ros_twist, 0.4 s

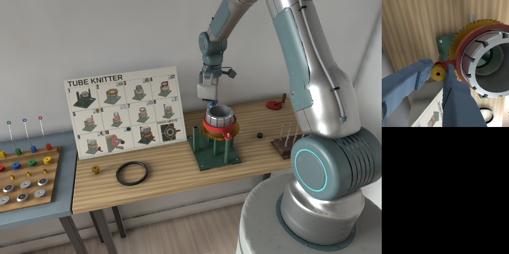R 536 225 152, 0 -1 -100, -98 18 0, 24. Base. Camera -370 258 727, 80 4 -60, 4 -100 -3

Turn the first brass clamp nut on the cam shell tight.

twist: {linear: {x: 0.015, y: 0.020, z: 0.000}, angular: {x: -0.02, y: 0.00, z: -2.16}}
gripper: {position: 0.000}
cmd_vel: {linear: {x: 0.000, y: 0.000}, angular: {z: 0.000}}
